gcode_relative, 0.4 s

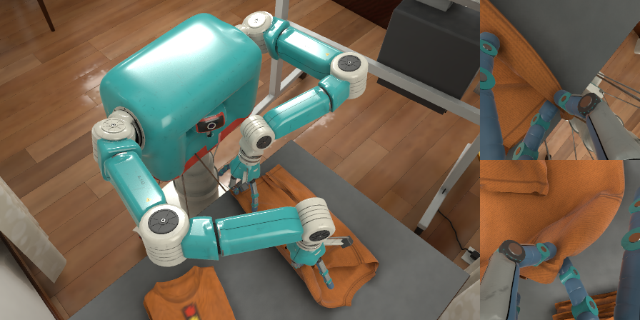R 553 -156 884, 0 0 -100, -4 -100 0, 0, tips 0 -14 121, 85 0 117, 0 -1 122, -75 0 122. L 284 -83 831, -5 -31 -95, -17 -94 31, 0, tips 0 1 122, 75 0 122, 0 -12 122, -76 0 122. Base. Camera 703 -545 1841, -39 44 -81, 75 66 0

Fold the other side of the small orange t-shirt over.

T1 G91 G1 X8.4 Y37.1 Z-2.9 A-1.5 B0.1 C-2.3 S0.0
T2 G91 G1 X2.5 Y14.2 Z-0.7 A-4.9 B1.0 C0.1 S0.0
